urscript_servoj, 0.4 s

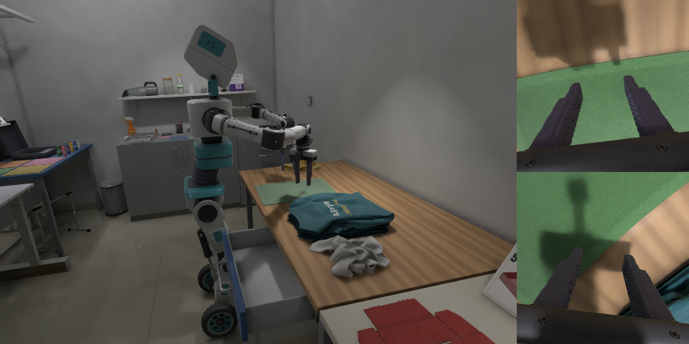R joints 74 55 -81 105 -100 88 14, 448 -271 896, 0 0 -100, 57 -82 0, 54. L joints 88 9 -99 82 89 -80 -20, 463 -9 895, 0 0 -100, 100 -5 0, 56. Torso joints 395. Base. Camera -79 -1556 1381, 22 93 -29, 97 -24 -5
servoj([1.2875, 0.9622, -1.4168, 1.8300, -1.7502, 1.5357, 0.2481]) # right
rq_move(148) # right
servoj([1.5330, 0.1511, -1.7328, 1.4241, 1.5598, -1.3986, -0.3423]) # left
rq_move(144) # left
set_torso([0.395])
set_base([0.000, 0.000, 0.0000])

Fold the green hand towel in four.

servoj([1.2833, 0.9582, -1.4574, 1.8179, -1.7647, 1.4926, -0.0497]) # right
servoj([1.5102, 0.1473, -1.7455, 1.4114, 1.5417, -1.3800, -0.3557]) # left
rq_move(150) # left
